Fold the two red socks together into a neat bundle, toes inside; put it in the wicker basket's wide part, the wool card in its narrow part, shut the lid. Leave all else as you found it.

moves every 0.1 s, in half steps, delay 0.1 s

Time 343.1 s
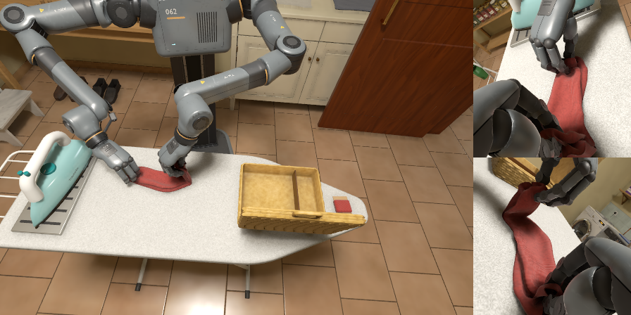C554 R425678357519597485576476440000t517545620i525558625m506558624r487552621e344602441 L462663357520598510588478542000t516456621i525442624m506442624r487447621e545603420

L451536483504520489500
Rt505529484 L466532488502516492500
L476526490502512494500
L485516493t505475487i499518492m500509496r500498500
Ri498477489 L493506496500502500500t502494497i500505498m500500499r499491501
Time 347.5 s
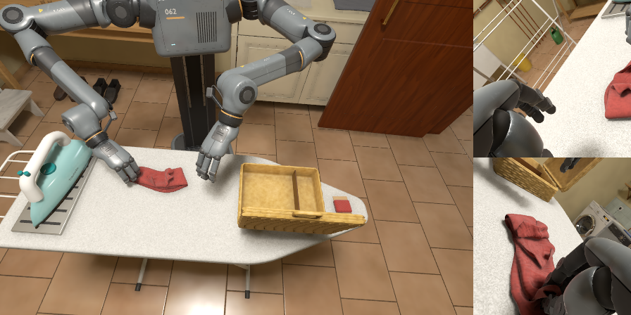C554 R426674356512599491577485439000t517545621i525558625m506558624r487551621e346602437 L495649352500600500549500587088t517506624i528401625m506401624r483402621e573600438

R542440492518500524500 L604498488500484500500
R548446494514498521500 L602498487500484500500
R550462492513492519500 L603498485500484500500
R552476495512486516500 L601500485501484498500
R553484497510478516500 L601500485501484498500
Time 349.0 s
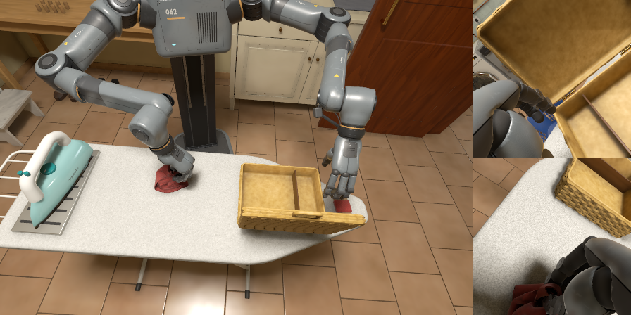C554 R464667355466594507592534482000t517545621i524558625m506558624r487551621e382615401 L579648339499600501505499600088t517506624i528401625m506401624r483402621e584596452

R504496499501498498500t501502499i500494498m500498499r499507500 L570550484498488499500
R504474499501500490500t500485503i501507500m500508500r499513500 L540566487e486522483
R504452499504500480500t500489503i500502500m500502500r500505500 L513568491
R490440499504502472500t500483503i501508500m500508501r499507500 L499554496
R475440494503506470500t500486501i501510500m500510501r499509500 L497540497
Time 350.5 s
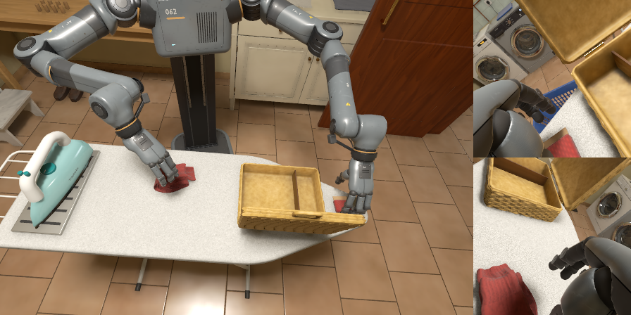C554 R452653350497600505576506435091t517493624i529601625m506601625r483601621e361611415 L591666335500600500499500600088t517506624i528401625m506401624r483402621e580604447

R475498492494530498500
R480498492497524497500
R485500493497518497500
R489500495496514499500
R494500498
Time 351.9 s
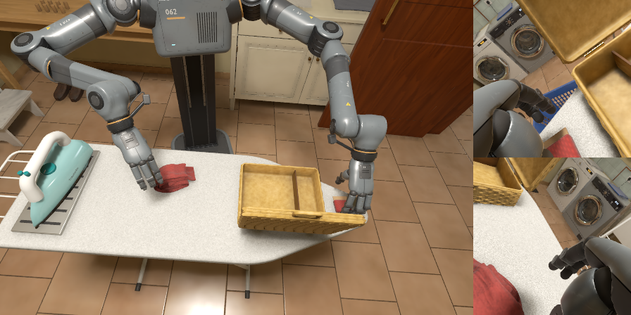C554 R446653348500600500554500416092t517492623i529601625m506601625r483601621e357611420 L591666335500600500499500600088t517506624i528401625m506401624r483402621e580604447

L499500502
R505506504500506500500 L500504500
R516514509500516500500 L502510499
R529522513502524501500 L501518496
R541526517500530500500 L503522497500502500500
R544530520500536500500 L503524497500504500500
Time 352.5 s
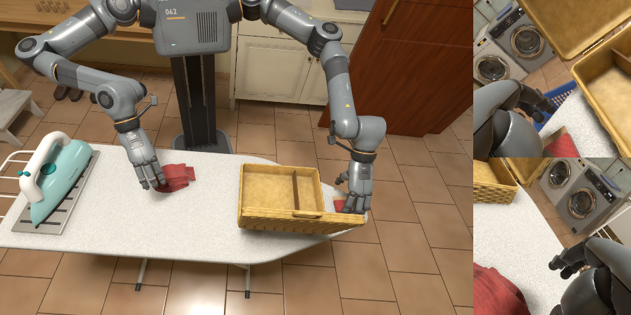C554 R449655349500600501545500411092t517492623i529601625m506601625r483601621e360615418 L591667334500600500499500600088t517506624i528401625m506401624r483402621e579605446

R544532520500536500500 L503524497
R536536517500530500500 L503522497500502500500
R528546513500524500500 L502522494500504500500
R516556509500514500500 L502522494
R507560504 L501518496501502498500
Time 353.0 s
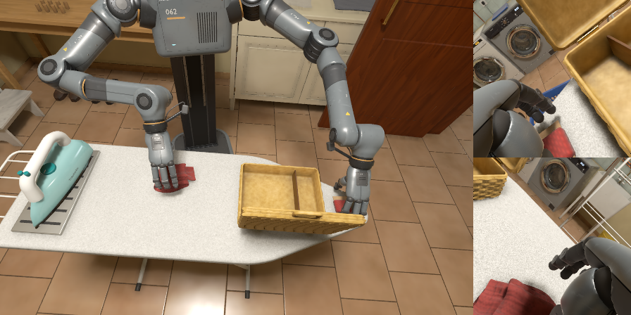C554 R459665354500600500517500401092t517492623i529601625m506601625r483601621e371627414 L592674333499600500502500600088t517506624i528401625m506401624r483402621e576608443

R501554502 L501516498
R499544502 L501512498500502500500
R500528500 L500510500
R500514500 L500508500
R498508499
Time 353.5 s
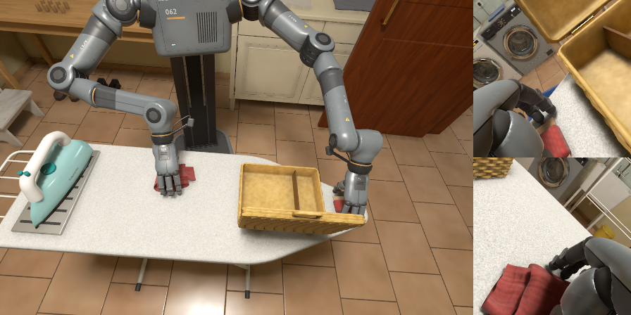C554 R460677354500600500515500401092t517492623i529601625m506601625r483601621e372632416 L592678333500600500504500600088t517506624i528401625m506401624r483402621e574610441

Rr500499500 Lm500501501
Rt500506500i500495500m500494500r501494500 Lt500496500i500504500m500506501r500504500
Rt500512500i499489500m500488500r501489500
Rt500512500i499490499m500488500r501488500 Lt500496500i500504500m500505500r500504500
Rt500511499i499491499m500487500r501488500 L501508502t500497500i500504500m500505500r500504500
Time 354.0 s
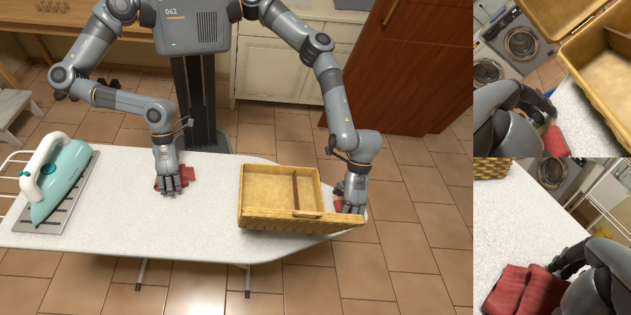C554 R460677354501600499515499401079t517499624i528593625m506596624r483593621e372632416 L592678332500600499504501600081t517502624i528405625m506403625r483405621e574610441

Rt500513500i499490500m500488501r501488500 Lt500497500i500504500m500505500r500504500
Rt500514500i499488500m500488500r501488500 Lt500497500i500504500m500505500r500504500
Rt500514500i499488500m500488500r501488500 Lt500497500i500504500m500505501r500504500
Rt500511500i499488500m500488500r501488500 L499510502t500496500i500504500m500505501r500504500
Rt501511500i499488500m500488500r501490500 Li500504500m500505501r500504500
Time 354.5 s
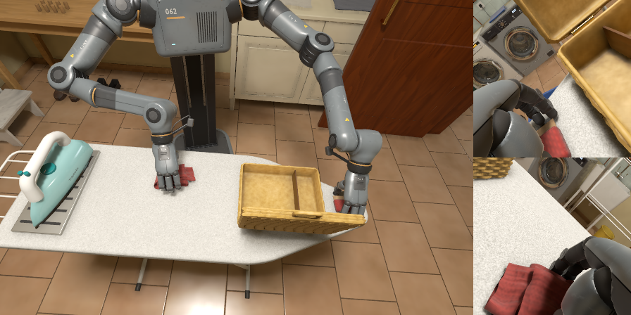C554 R460677354501600500515500401053t516511624i526578625m506581624r485577621e372632416 L592678332500600499504501600074t517499624i527410625m506406624r484410621e574610441

R499506498t501510500i500495500m500489500r500495500 Lt500501500i500499500m500505500r500504500
Rt501510500i499494500m500495500r500497500 Lr500504500
R500506500t500504500i500498500m500500499r500497500 Lm500505500r500500499
Rt501507499i499493499m500499500r501494500 L501510502m500505500r500499500
Rt501513497i499490498m500495499r501494500 Lm500505500
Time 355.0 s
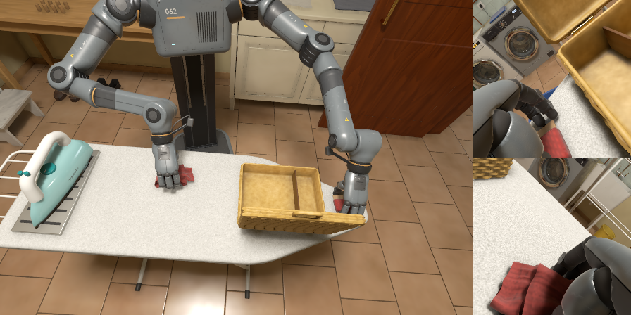C554 R460677354501600500515500401033t517519624i525569625m506569624r486567621e372632416 L592678332500600499504501600073t517499624i527411625m506408624r484414621e574611441

Rt502517496i499488497m500494499 Lm500505500
R501504498t501515497m500494499r500496500 Lm500505501
Rt501510498i500494499r500497500 Lm500505501
R501502498t500507499m500496500r500496500 Lt500501500
R500504500t500499500i500499500m500498500r500496499 Lm500505500
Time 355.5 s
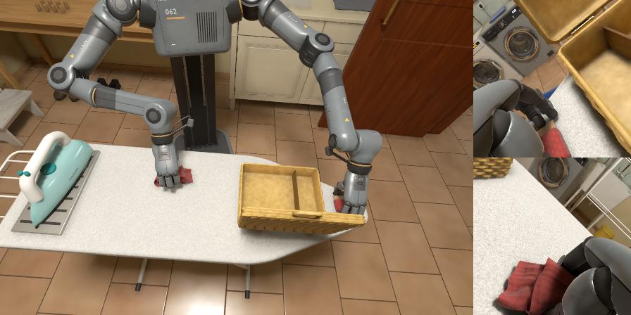C554 R460678354500600500515500401012t518532621i525558623m506563623r486561622e372632416 L592678332500600499504501600072t517500624i527410625m506411624r484413621e574610441

R500506500t500498501r500495499
Rt499494502i500502501m500500501 Lm500505500
Lm500505500
hold
Rt499497501i500499500m500499500r500498500 Lm500505500
hold
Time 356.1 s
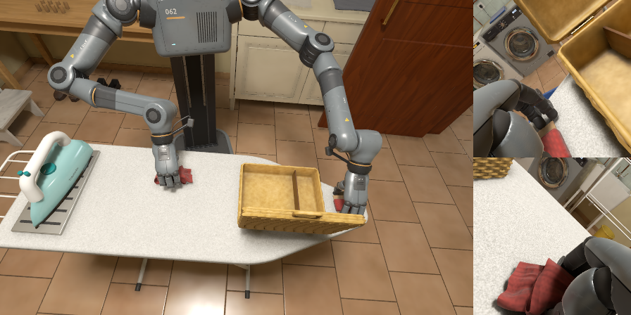C554 R460677354501600500515500401014t517530623i525560624m506561624r487556621e372632416 L592678332500600499504501600072t517501624i527410625m506414624r484413621e574611441

Rr500498500 Lm500500501
R500506500i500498500 Lt500494501i500503500m500502500
Lt500487501i500506500m500503500r500501500
Rt500498500m500499500r500498500 L501512502t500483501i499508500m500505500r500502500
Lm500506500
Rt500499500 L501510502i500506500m500507500r500502500
Rm500499500 Lt501486500i500506500r500502500
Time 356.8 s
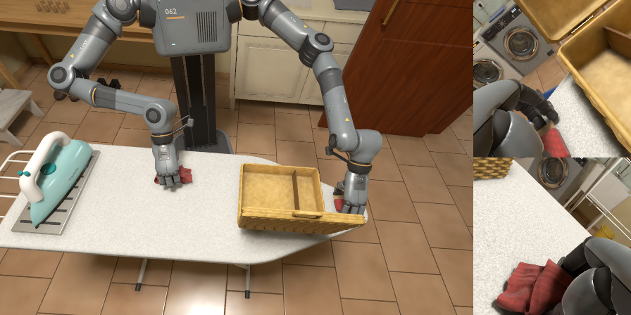C554 R460677354501600500515500401015t517528623i525559625m506561625r487554622e372632416 L592678332500600500504500600067t517497624i527414625m506413624r484414621e573610441

Lm500508499
R499508502 Li500507500
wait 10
R500482500 L499500502
R500452500 L499488502
R503418497 L502472501
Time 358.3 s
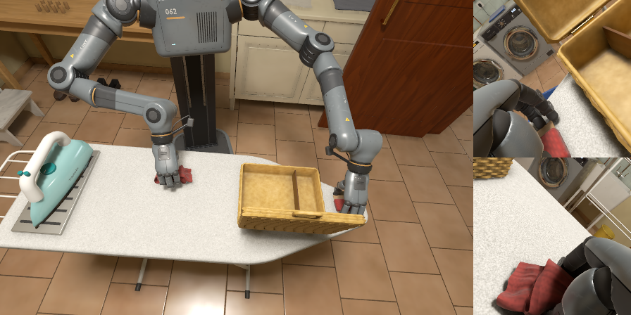C554 R460675354500600500515500401015t517527623i525558625m506560625r487554622e372631415 L592677333500600500504500600066t517497624i527414625m506414624r484415621e574610442

R511406499 L500458500
R537412497 L498456501
R564432490e559482451 L500458500
R586462485e578488449 L502462501
R600484482 L499462502
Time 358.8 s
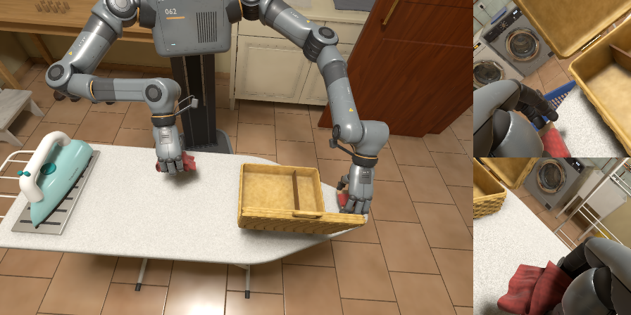C554 R467655353501600500516500401015t517527623i525558624m506560625r487554622e379626408 L592668333500600500504500600066t517497624i527415625m506414624r484415621e576606443

R601494483 L498460506
R601492483 L493458508
R601494483 L493458510
R600494482 L492462512
R601496483e596476487 L490464514
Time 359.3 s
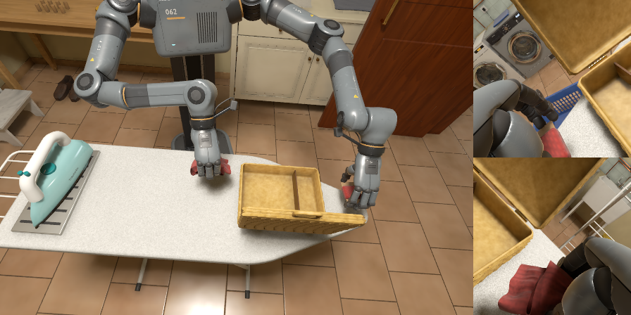C554 R495652348500600501516501401015t517527623i525558624m506560625r487554622e405625397 L592657334500600500503500600066t517497624i527415625m506414624r484415621e580602447

R603494483498498499500e597470492 L489464515
R601494483e598470501 L490464518
R600496482e600470510 L488464517
R588496485 L489468515e511476520
R575496487 L491474514e508480515
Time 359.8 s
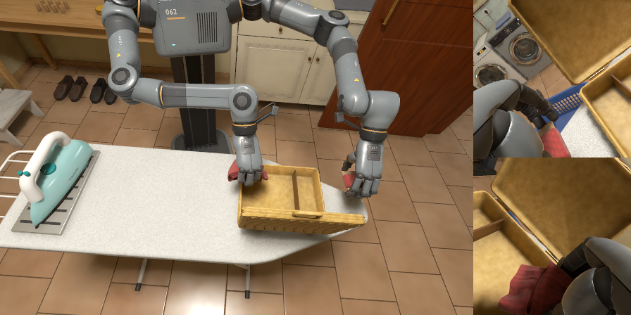C554 R522651343499600501516501401015t517527623i525558624m506560625r487554622e432617396 L589648338500600500503500600066t517497624i527415625m506414624r484415621e584597452

R556496488 L493478510
R538498491 L494486506
R518500495 L497492503
R505500497
R499500498
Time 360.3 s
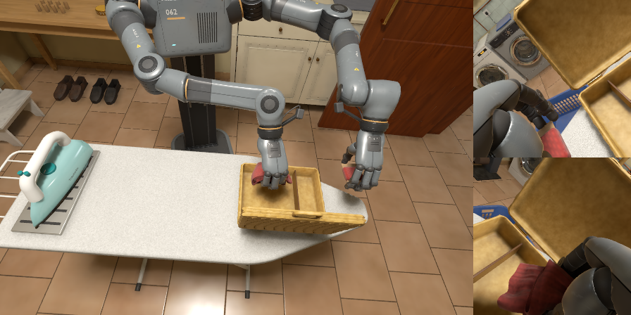C554 R536650341499600501516501401015t517527623i525558624m506560625r487554622e448611401 L588643341500600501503499600066t517497624i527415625m506414624r484415621e585594455

hold
hold
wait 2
R500502500
R498516499
R498532499
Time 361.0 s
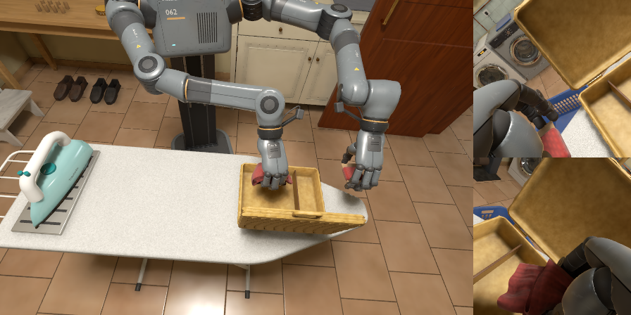C554 R536651340500600500516500401015t517527623i525558624m506560625r487554622e447612401 L587643341500600501503499600066t517497624i527415625m506414624r484415621e585594455

R501550498
R501560496
R499564496
R499562498
R500556500
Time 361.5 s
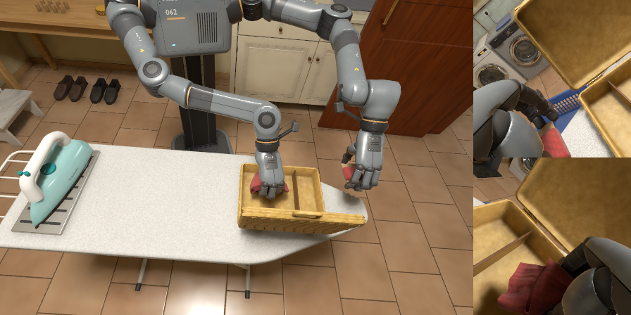C554 R536663340499600500516500401015t517527623i525558624m506560625r487554622e449617403 L587643341500600501503499600066t517497624i527415625m506414624r484415621e585594455

R500546500
R499536502
R499526502
R498512499t499496501i501506501m500506501r499507501
Rt499488501i502518501m500516501r498519501
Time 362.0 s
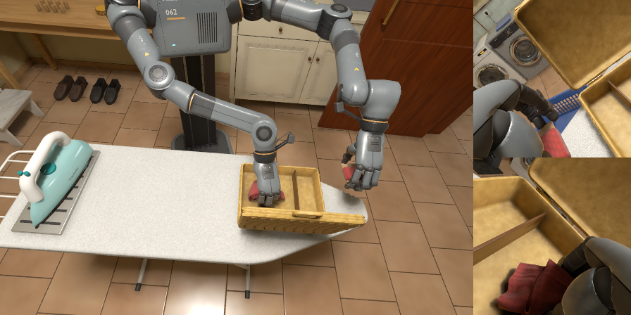C554 R536675340500600500516500401015t517527623i525558624m506560625r487554622e450621406 L587643341500600501503499600066t517497624i527415625m506414624r484415621e585594455

Rt500483500i502523500m500523500r498523500
Rt500484499i502520499m500518499r498523499
Rt500490499m500511499
Rt500496500r499508499
hold
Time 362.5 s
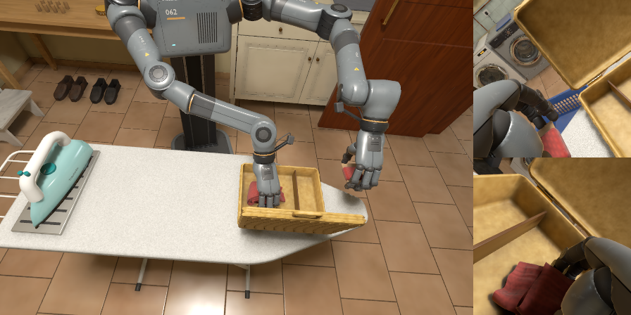C554 R536676340500600500516500401058t517509623i527584625m506583625r484582622e450621406 L587643341500600501503499600066t517497624i527415625m506414624r484415621e585594455

Lt499486500i500506500r500502500
hold
R500496500t500498500i500502500m500502500r500502500
R500472500t500493500i501508500m500508500r499508500e497484489
R500444500t500491500i501509500m500510500r499510500
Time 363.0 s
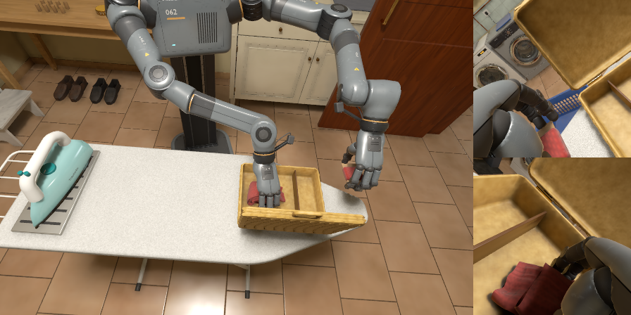C554 R536675340500600500516500401063t517507624i527586624m506586625r484586621e450621406 L587643341500600501503499600066t516497624i527415625m506414624r484415621e585594455

R498418501
R491406503502502501500i500503500
R464412510500504500500m500501500
R434434517500508500500 L496500501
R411460523502510501500e411514471 L480506498t501486500i500506500
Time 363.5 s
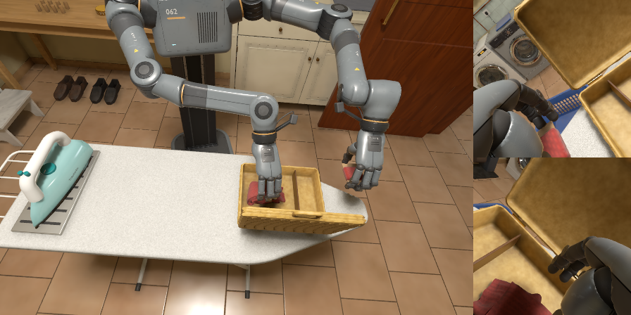C554 R529652342500600500513500401080t517499624i528595625m506595625r483595621e440616398 L587643341500600501503499600066t516497624i527415625m506414624r484415621e585594455

R400476526502512501500e406520478 L459512496
R398486527502512501500e407526488 L442518497500502500500
R396486527501512502500e409526495 L432524496
R397484529501512502500e412520500 L426528494498502499500
R399486528502512501500 L430534495
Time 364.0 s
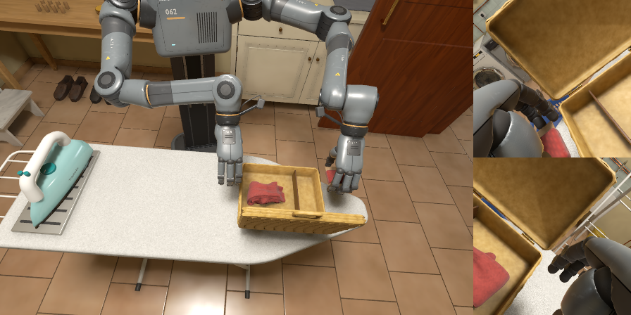C554 R502646349500600500502500400080t517499624i528595625m506595625r483595621e415622396 L572649340500600500505500600066t517497624i527415625m506414624r484415621e585596454

R409488524502510501500 L447546496
R422490522501508502500 L467564498
R443492516501506502500 L484576499
R462496509502504501500 L498576499
R479500506502504501500 L502570501
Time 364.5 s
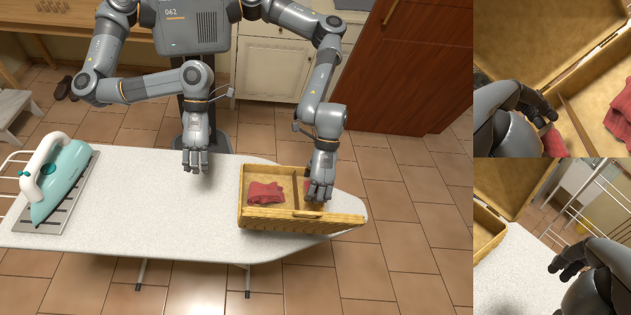C554 R483643354500600500496500400080t517499624i528595625m506595625r483595621e399625399 L563665340500600500505500600066t517497624i527415625m506414624r484415621e583604452

L502558501
L502542501
L502530501t501489500i500504500m500506500
L500516500t500496500i500502500m500502500r500501500
Lt500501500i500499500m500499500r500499500
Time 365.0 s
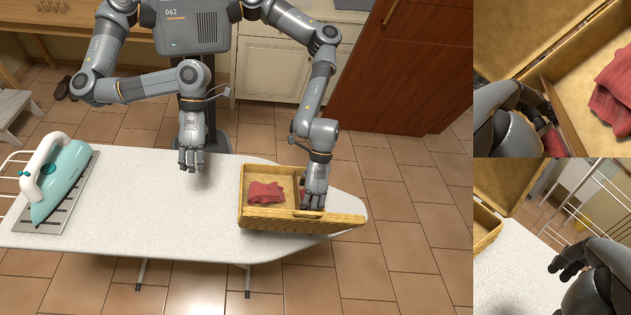C554 R482644354500600501495501400080t517499624i528595625m506595625r483595621e399626399 L564676340500600500505500600067t517498624i527414625m506414625r484415621e581609451

Lt500501500i500499500r500498500
Lt500501500i500498500m500498500r500497500
Lt500502500i500497500m500497500r500497500
Lt500504500i500496500m500496500r500496500
Lt500503500
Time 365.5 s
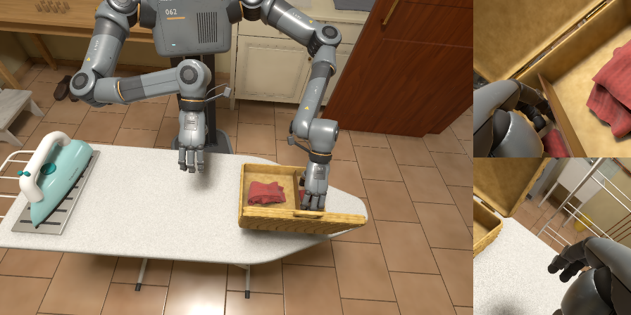C554 R482644354500600501495501400080t517499624i528595625m506595625r483595621e399625399 L564676340500600500505500600073t517500624i527411625m506411624r484412621e582609451

Lt500499500
hold
L500496500t500499500i500497500m500497500r500497500
L500478500i500495500m500495500r499494500
L500454500t500501500m500496500
L500430500t500501500e509462505
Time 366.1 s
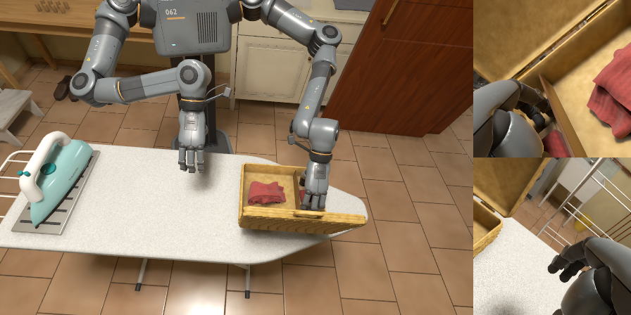C554 R482644354500600501495501400080t517499624i528595625m506595625r483595621e399626399 L564674340500600500505500600078t517501624i528407625m506406624r483407621e582608451

L498416501t500501500
L498412501
L500418500
L498448499
L500482500
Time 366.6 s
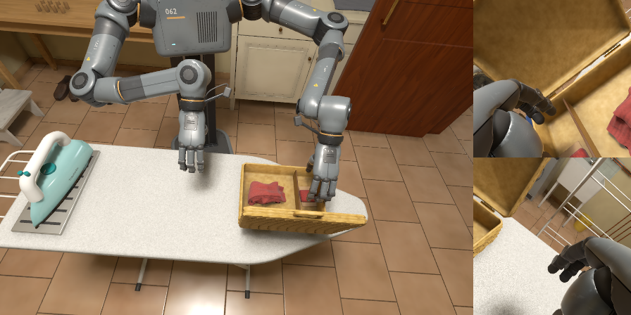C554 R482644355500600501495501400080t517499624i528595625m506595625r483595621e399625399 L564653340500600499505501600081t517502624i528404625m506404624r483404621e584599453

L500500500
hold
L498496499t500497500i500502500m500503500r500502500
L494474498498500499500t500492500i499507500m500509500r501507500
L491448495496500499500t500488500i499511500m500512500r501511500
